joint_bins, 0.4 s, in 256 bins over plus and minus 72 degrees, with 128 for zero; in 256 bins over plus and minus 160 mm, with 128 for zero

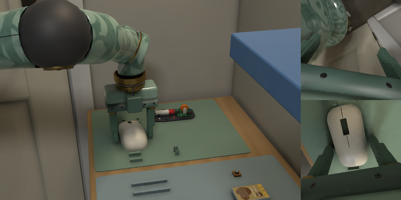R joints 35 103 -40 105 120 -80 -1, 393 -544 799, 0 0 -100, 51 -86 0, 70. L joints -61 10 -4 122 8 -47 8, 18 252 527, 7 0 -100, 32 95 2, 110. Torso joints 181. Camera -280 -809 1256, 84 28 -46, 30 -95 -2

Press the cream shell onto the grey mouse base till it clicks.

128 128 128 128 128 128 128 124 128 128 128 128 128 128 128 255 128
